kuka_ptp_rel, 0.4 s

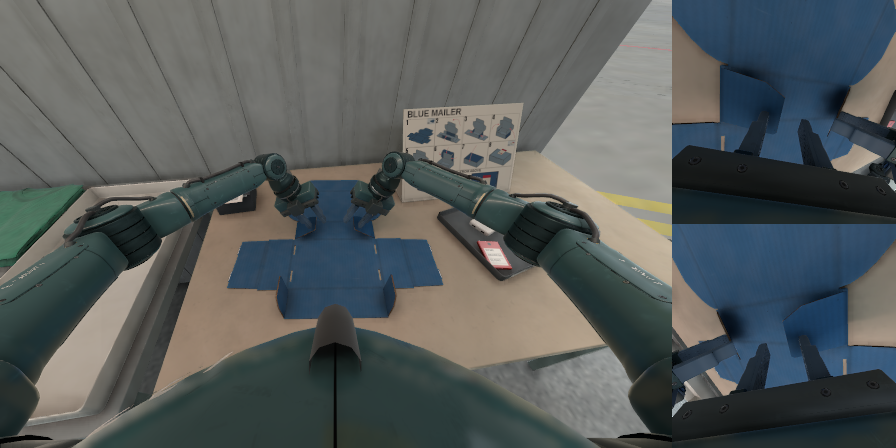R joints 68 20 -77 60 93 -69 32, 570 -55 57, -2 46 -89, 1 -89 -46, 40. L joints 68 22 -76 62 92 -68 34, 569 60 57, 0 -46 -89, 1 -89 46, 40. Torso joints 409. Base. Head 0 47. Camera 109 0 537, 68 0 -73, 0 -100 0

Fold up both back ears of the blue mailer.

R: PTP_REL {A1 -2.18, A2 -0.98, A3 0.92, A4 -2.24, A5 0.61, A6 1.80, A7 -2.61}
R: GRIP(44.7)
L: PTP_REL {A1 -2.16, A2 -0.72, A3 0.63, A4 -1.85, A5 0.22, A6 2.02, A7 -2.59}
L: GRIP(44.8)
